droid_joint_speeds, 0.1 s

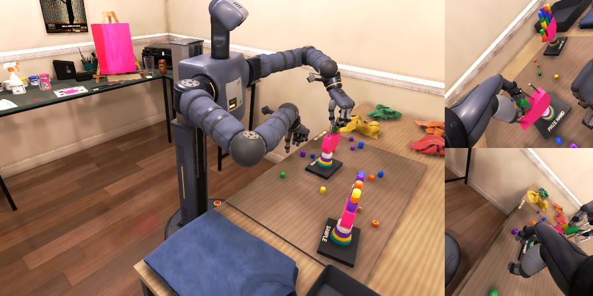R joints 83 29 -92 123 71 -50 17, 367 59 895, 1 6 -100, 16 99 6, 52, tips 15 13 124, 24 80 125, 6 80 126, -10 40 66, -22 39 60. L joints 102 59 -94 122 76 -57 38, 500 153 994, 4 -6 -100, -85 52 -7, 14, tips 16 -32 124, 24 -61 125, 6 -62 125, -10 -42 56, -22 -42 51. Torso joints 631. Base. Camera 627 -922 1458, -45 73 -51, 85 53 1

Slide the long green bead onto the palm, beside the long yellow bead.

[0.00, 0.00, 0.00, 0.00, 0.00, 0.00, 0.00, 0.45, 0.000, 0.000, 0.000, 0.000, 0.000, 0.000, 0.000, 0.000, 0.000, 0.000, 0.000, 0.000, 0.000, 0.000, 0.000, -0.01, -0.01, 0.00, -0.01, -0.01, 0.01, 0.00, 1.00, 0.000, 0.000, 0.000, 0.000, 0.000, 0.000, 0.000, 0.000, 0.000, 0.000, 0.000, 0.000, 0.000, 0.000, 0.000, 0.000, 0.000, 0.000, 0.00]
